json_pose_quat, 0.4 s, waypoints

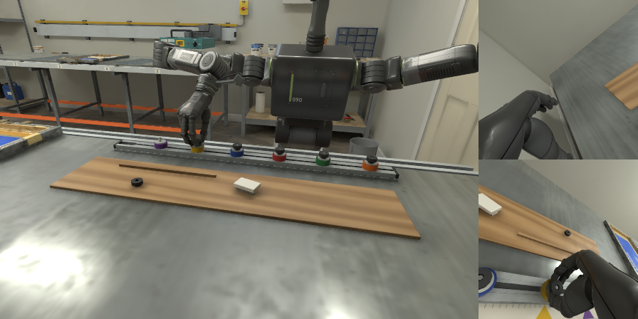R 472 -317 45, 0 1 -100, 92 -39 0, 19, tips 15 30 124, 24 62 125, 6 64 125, -10 40 62, -21 40 55. L 504 382 333, 0 0 -100, -100 0 0, 96, tips 15 12 123, 21 -106 124, 4 -106 125, -13 -107 122, -28 -104 102. Base. Camera 1186 -51 337, -89 -17 -42, -20 98 2
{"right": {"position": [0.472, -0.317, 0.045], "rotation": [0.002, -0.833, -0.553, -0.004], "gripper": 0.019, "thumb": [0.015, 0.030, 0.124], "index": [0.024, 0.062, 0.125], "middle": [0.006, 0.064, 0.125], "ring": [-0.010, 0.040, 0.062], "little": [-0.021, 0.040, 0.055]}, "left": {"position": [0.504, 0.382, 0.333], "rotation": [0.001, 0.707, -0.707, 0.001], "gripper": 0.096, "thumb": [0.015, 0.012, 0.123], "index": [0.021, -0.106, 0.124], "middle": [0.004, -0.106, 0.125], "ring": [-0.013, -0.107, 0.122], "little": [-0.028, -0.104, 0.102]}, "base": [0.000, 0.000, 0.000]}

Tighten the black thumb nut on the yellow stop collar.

{"right": {"position": [0.473, -0.316, 0.045], "rotation": [0.000, -0.986, -0.166, 0.000], "gripper": 0.003, "thumb": [0.017, 0.042, 0.121], "index": [0.023, 0.056, 0.123], "middle": [0.006, 0.056, 0.122], "ring": [-0.010, 0.040, 0.059], "little": [-0.021, 0.040, 0.053]}}
